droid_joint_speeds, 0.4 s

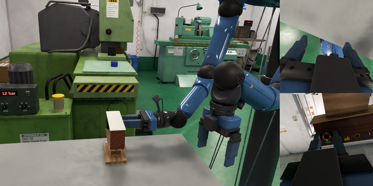R joints -26 26 45 -111 -45 -62, 724 -64 952, 96 -26 0, 26 96 0, 33. L joints 6 28 87 0 -115 -6, 586 270 979, 0 0 -100, 0 -100 0, 94. Torso joints 740. Camera 1055 667 1322, -45 -84 -30, -89 46 5

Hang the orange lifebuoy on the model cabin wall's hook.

[-0.03, -0.06, 0.09, 0.05, -0.01, -0.05, 0.53, 0.00, 0.00, 0.00, 0.00, 0.00, 0.00, 0.00, 0.000]
